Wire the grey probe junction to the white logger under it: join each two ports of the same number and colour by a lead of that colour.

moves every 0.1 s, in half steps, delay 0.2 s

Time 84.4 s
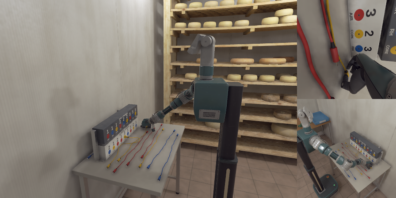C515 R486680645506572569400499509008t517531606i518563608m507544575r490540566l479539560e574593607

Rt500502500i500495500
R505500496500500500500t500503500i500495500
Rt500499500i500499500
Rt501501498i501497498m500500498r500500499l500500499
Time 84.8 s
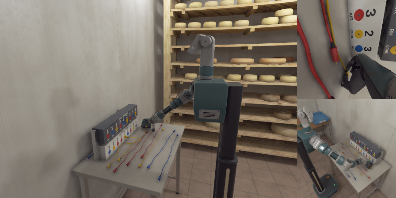C515 R487680645506572569400499509003t517533606i518559608m507544575r490540566l479539560e574592608

Rt501505497i501495497m500500497r500500497l501500497
Rt501507496i501494496m500500497
Rt501506497m500500497r500500497l501501497
R502500499t501507497i502492497m500500497r500500497l501501497
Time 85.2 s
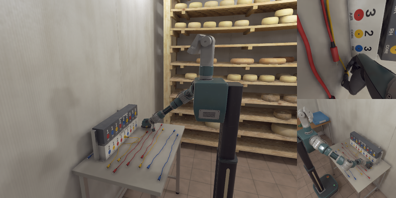C515 R487680645506572569400499509002t518534606i519558607m507544572r490540564l479539558e574592608

Rm500500497
Ri501492497m500500497r500500497l500500498
R502500496m500500497l500500498
R502496493m500500497r500501497l500500498
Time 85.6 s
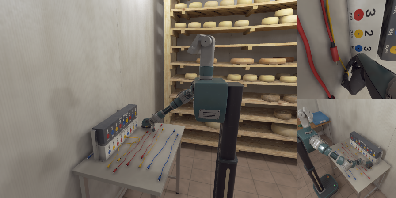C515 R487680645506572569400499509002t518534606i520558608m507544569r490540561l479540555e574592608

R501488487
R498474477500498500500t500506497i501494496m500500497r500501498l500501498
R496464464500496500500t500503499i501496498
R492460449500490500500i501497498m500501498r499501499
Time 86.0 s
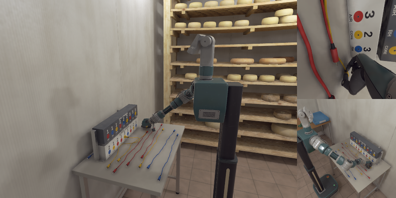C515 R487679644506572569400500509002t518534606i518558608m507544566r490541558l479540553e574592608

R486460436500482500500m500501500l500501500
R483460429500476500500m500500501r500501500
R481464420502472499500r500501501l500500501
R480470415502468499500
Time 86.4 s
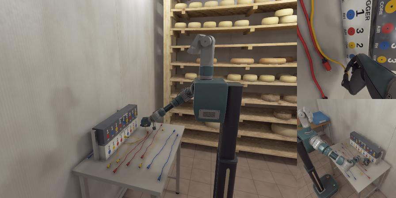C515 R484671633499572569400499499002t518534606i519558608m507545564r490542557l478541551e577588610

R478476412500468500500
R474486407500470500500e487498499
R471494402500470500500
R468498399500468500500
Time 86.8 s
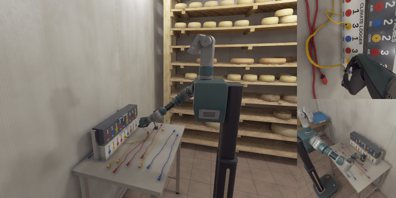C515 R479665615484572568403500477002t518534606i519558608m507544564r490543558l478541552e578586611

R470502398499468498500
R470502398500470500500
R470502398498470501500
R470502398498470501500e465516486
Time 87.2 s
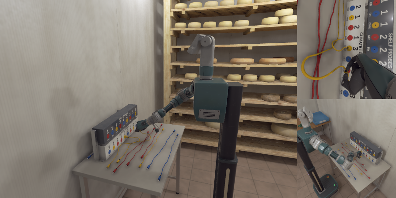C515 R472665594470572563410500456002t518534606i519558608m507544564r490543558l478541552e574588609

R470502398500468500500
R470502398500468500500
R470502398499470498500
R470502398500470500500
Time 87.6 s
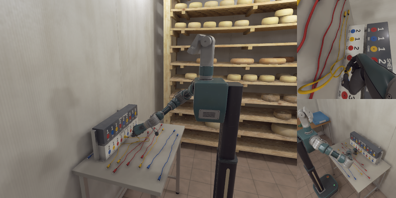C515 R465666573456572554422500437002t518534606i519558608m507544564r490543558l478541552e567592606

R470502398500470500500
R471502400500468500500e444504474
R470502401500468500500
R466504413500470500500i500496498
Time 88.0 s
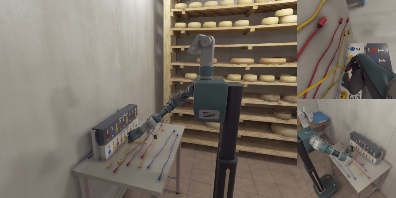C515 R458666551446572543438500422002t518534606i519558608m507544564r490543558l478541552e557596601

R464510427499470498500m500500501
R458516456499472498500
R453520483498474501500
R452518503498482501500t500504498
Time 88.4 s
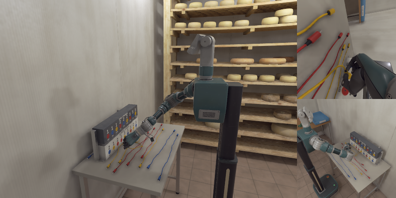C515 R451668534437572530457500410002t518534606i518558608m507544565r490543558l478541552e545596595

R457514512500490500500i501495498m500500499r500500499
R468508511500496500500t500503498i501497498
R482504506
R493500500
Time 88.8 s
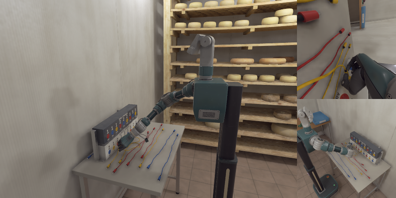C515 R441672534434572523467500405002t517534606i518558608m507544565r490543557l478541552e536593590

Rt500502499m500500501r500500501
hold
R502500499
hold
hold
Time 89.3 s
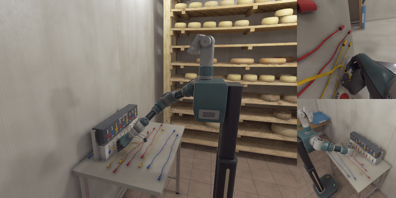C515 R439672535434572523468500405002t517534606i519558608m507544565r490542558l478541552e534592589

hold
R493496500499498498500
R485494503499496498500
R484494505
R492498503
R496498501
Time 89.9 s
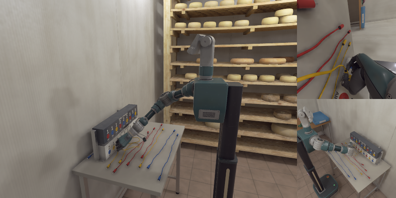C515 R437672535434572521469500405002t517534606i519558608m507544565r490542558l478541552e532590588

R494498499
R494498499
R496498501
hold
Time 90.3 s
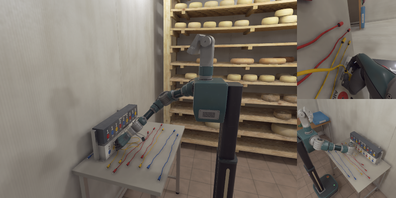C515 R435672536434572521469500405002t517534606i519558608m507544565r490542558l478541552e530589587

hold
hold
hold
hold
R500500500
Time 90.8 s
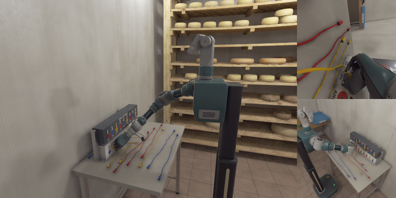C515 R435672536434572521469500405002t517534606i519558608m507544565r490542558l478541552e530589587

hold
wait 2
Rt501506498i501493497l501500501
Rt502511495i502488494
R499498498t502514492i503486491m500500499r500500499l501500500
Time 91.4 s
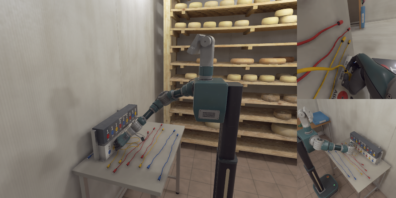C515 R434672536434572521469500405002t517534606i519558608m507544565r490542558l478541552e530589587

R497498500i502486491l500501499
R496498501t502516492i503485491m500501498r500500498l500501498
R494496505t502519489i504482488r500501498
R492496506t502522486i504480486
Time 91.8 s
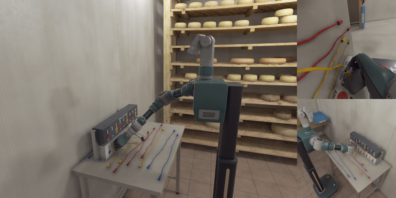C515 R434672536434573521470500405002t518534606i519557608m507544564r490542558l478541552e529589587

R489498508t503525483i506477483
R488498507t503527481i506475481
R488498507t504529478i506473478
R484498509t504531476i507472476m500500499
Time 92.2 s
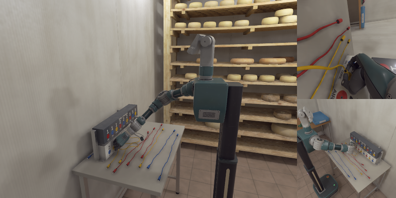C515 R433672537434573520470500405002t518534607i519557608m507545563r490543556l478542551e528588586

R483498510
hold
hold
hold
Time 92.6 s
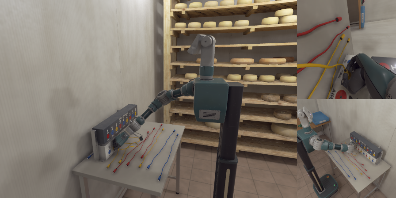C515 R431671537434573520470499405002t520535607i519558607m507545562r490543556l478542551e527587585

R489500508
R484498509
R483498510
R484498509
R491500504
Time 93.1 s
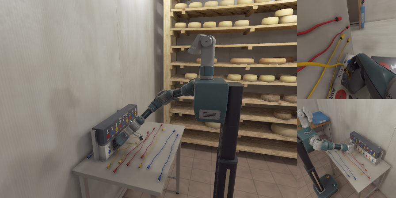C515 R431671537434573520470499405001t521535607i519558607m507545562r490543556l478542551e526587585

R500500500t501524483i505477484
R502500499t500509495i501491496
Rt500499500i500501500
Rt500499500
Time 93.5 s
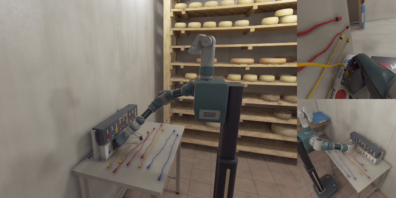C515 R431671537434573521470500405001t521535607i519558607m507545562r490543556l478542551e527587585

Rt500498500i500503500
Rt500497500i500503500
Rt501496500i500503500
hold
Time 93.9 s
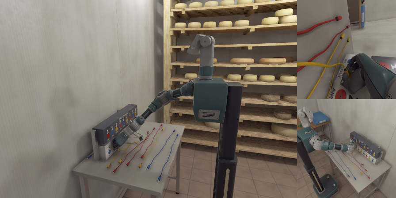C515 R431671538434572521469500405004t521534607i518560607m507545562r490543556l478542551e527587585

Rt500497500i500502500m500500501r500499501l500500501
R505494496t498496500i499504500m500499505r500498503l500498504
R511486495t497497500m500498507r500497505
R520476490502502499500t497498500m500498508r500498506l501498506
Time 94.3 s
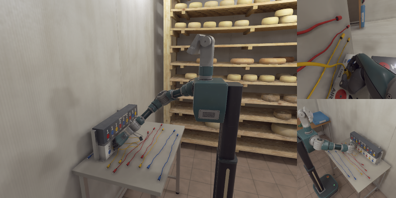C515 R431671538434572521469500405009t521530607i518563607m507545563r490543556l478542551e527588585

R532470486502506499500m499500506r500500504l500500503
R550470481500512500500m499500505r500500504l500500503
R563474478500520500500r500500502l500500502
R571478493500528500500r500500502
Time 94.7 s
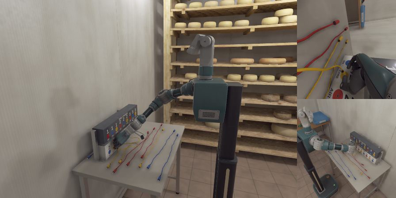C515 R435667536435573523468501405013t518527607i517566607m507543571r490540563l478539557e530586589

R571484515500532500500r500500502e560528528
R564494547501534502500l501500501e562518531
R556500573501534502500
R552506591502534499500
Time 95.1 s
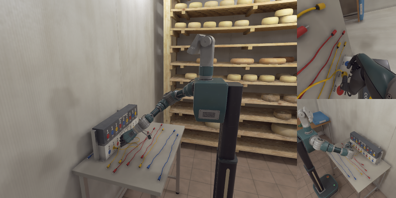C515 R449663536440573534451500413013t518527607i517567607m506543574r490540565l478539559e542592595

R551508597502534499500
R551508597501534502500
R551508597501534502500
R551506597503534500500e552486524
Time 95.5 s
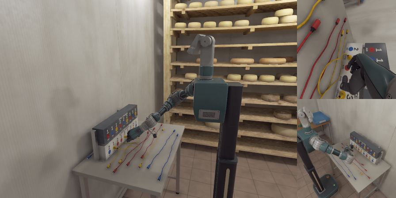C515 R460664555451573548431500428013t518527607i517567607m506543574r490540566l479539560e556593602

R551506597502536499500e545480521
R551506597500536500500
R551506597501534502500
R551506597503534500500
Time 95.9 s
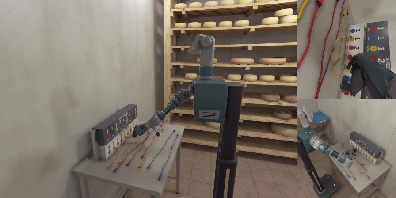C515 R471665576464572559415500447013t518527607i517567607m506543574r490540566l479539560e567591607

R550506595502534499500
R546512590500534500500
R542520581501534502500
R533528562503534500500e502506499
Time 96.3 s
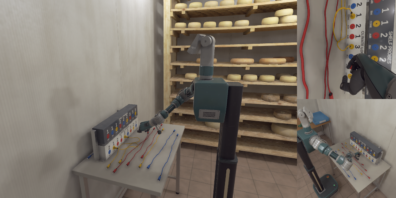C515 R481667595477572565406500467013t518527607i517567607m506543574r490540566l479539560e576587610

R526534546502530499500
R514530529502522499500
R510520517500516500500
R506508505
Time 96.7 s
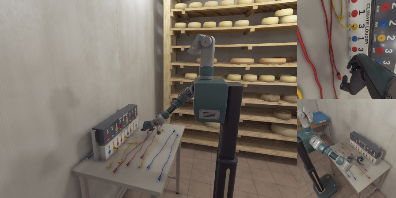C515 R489673612495572569400500493013t518527607i517567607m506543574r490540566l479539560e578588610

R503502500
R502500499
hold
hold
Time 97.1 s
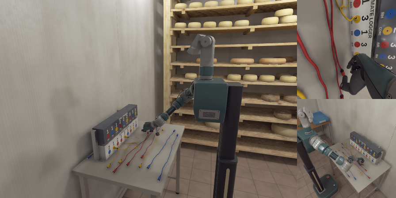C515 R491676615500572569400500500013t518527607i517567607m506543574r490540566l479539560e577590609

R502504499
R502512503503502500500
R501518504
R500520503
R500516500500502500500
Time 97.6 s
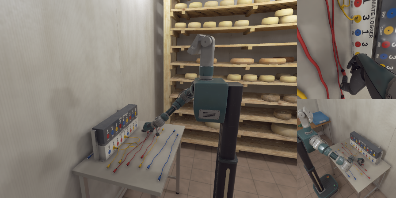C515 R491677615501572570400500501013t518527607i517567607m506543574r490540566l479539560e577591609

R502510499
R502506499t501505500i501496500
R502504499
R502502499
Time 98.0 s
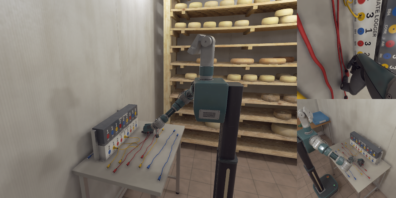C515 R491680616501571570400500502013t517527606i517567607m506543574r490540566l479539560e576593608

Ri500496501
R503500498i500496501
Rt501502500i500496501
Rt501503500i501495500
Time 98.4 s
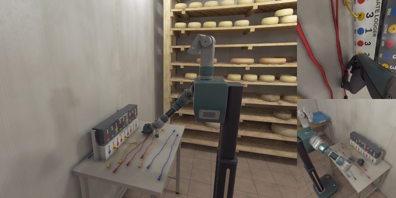C515 R490680616501572570400500502007t517531606i518563607m506543574r490540566l479539560e576593608

Rt500503500i500495500
R503500498t500503500i500495500
Rt500499500i500499500
Rt501502498i501496498m500501499r500500499l500500499
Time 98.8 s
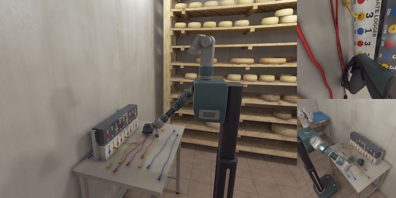C515 R490680616501572570400500502003t517533607i518559608m506543574r490540566l479539560e576593608

R504500499t501506496i501493496m500500497r500500497l500500497
Rt501508496i501492496
Rm500500497r500500497
Rt501505498i501494498m500500497r500500497l501501498
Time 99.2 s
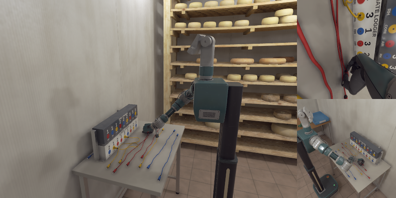C515 R491680616501572570400500502002t517534606i518558608m506543573r490540565l479539558e576593608

Ri501495498m500500497l501501498
Ri501494498m500500497r500500497l501501498
Rt500507497i501493497m500500497r500500497l500500498
Rm500500497l500500498
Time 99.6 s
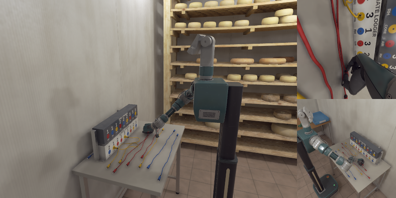C515 R491680616502572570400500502002t517534606i518558608m506543568r490540561l479540555e576593608

R502494499t501508496i502492496m500500497r500501497l500500498
R502484499l500501498
R500466497t501507497i501493496m500501498
R500446497t501505498i500495497r499501499
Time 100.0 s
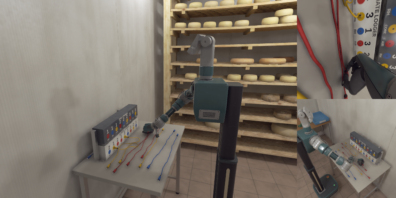C515 R491680616502572570400500502002t517534606i519557608m506543565r491541558l479540553e576593608

R500434493500496500500t501504498i500496498r499502499
R497430485500492500500m500500501r499501500
R490434473500484500500t500504498l500500501
R485440459500476500500r500500501
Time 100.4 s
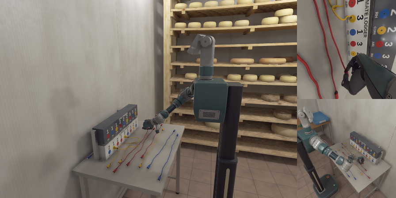C515 R491669615500572570400500500002t518534607i518557608m506544563r490542557l479541552e579587611

R481454447500468500500
R475466439500464500500
R473484436500464500500e491492501
R470500432500464500500
